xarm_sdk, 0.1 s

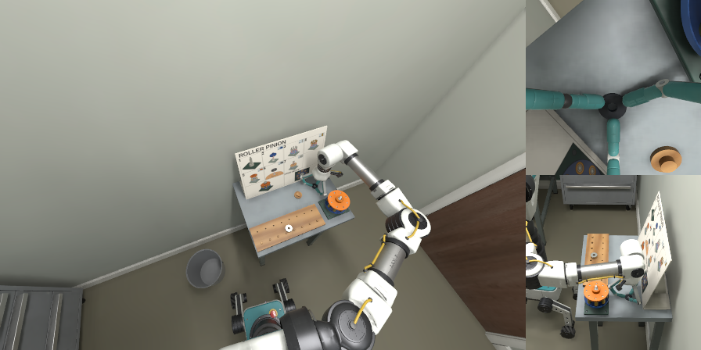R 601 -401 781, 0 0 -100, -55 83 0, 24, tips 0 -18 166, 16 9 167, -16 9 167. Base. Camera 195 -25 1724, 50 -12 -86, -24 -97 0
arm.set_servo_cartesian([601.2, -401.3, 780.6, -179.9, 0.0, -146.5])
arm.set_gripper_position(116)
arm.move_thumb(0.0, -17.7, 165.7)
arm.move_index(16.4, 8.9, 167.1)
arm.move_middle(-16.3, 9.5, 167.1)
base.move(0.0, 0.0, 0.0)

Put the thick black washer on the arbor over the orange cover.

arm.set_servo_cartesian([600.4, -401.9, 807.9, -180.0, 0.0, -146.5])
arm.set_gripper_position(43)
arm.move_thumb(0.0, -13.6, 164.3)
arm.move_index(9.4, 4.9, 163.9)
arm.move_middle(-9.3, 5.6, 163.9)
